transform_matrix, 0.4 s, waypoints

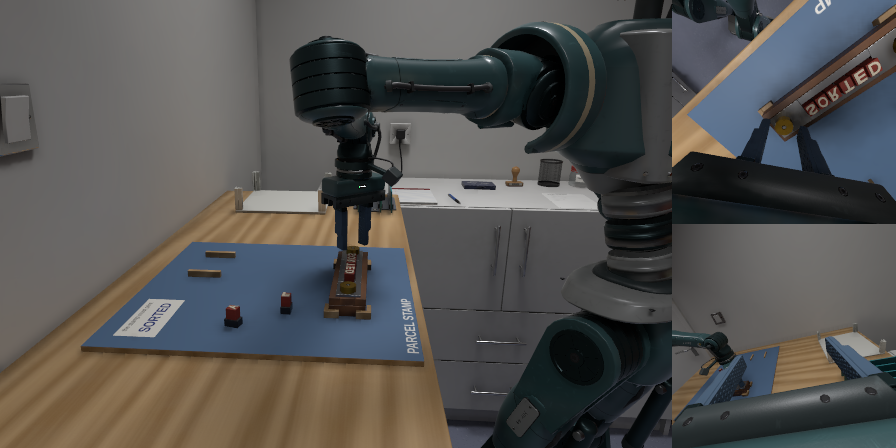R 400 -2 318, 49 87 -7, 87 -49 -4, 110. L 295 359 68, 0 0 -100, -9 100 0, 38. Base. Camera -451 830 363, 83 -48 -29, -50 -87 1
right matrix: 0.071 0.868 0.491 0.400 0.040 -0.494 0.868 -0.002 0.997 -0.042 -0.070 0.318; gripper: 0.110
left matrix: -0.996 -0.091 0.003 0.295 -0.091 0.996 -0.003 0.359 -0.003 -0.003 -1.000 0.068; gripper: 0.038
base: 0.000 0.000 0.000

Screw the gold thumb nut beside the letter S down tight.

left matrix: -0.970 -0.241 0.045 0.298 -0.239 0.970 0.042 0.361 -0.053 0.030 -0.998 0.104; gripper: 0.050
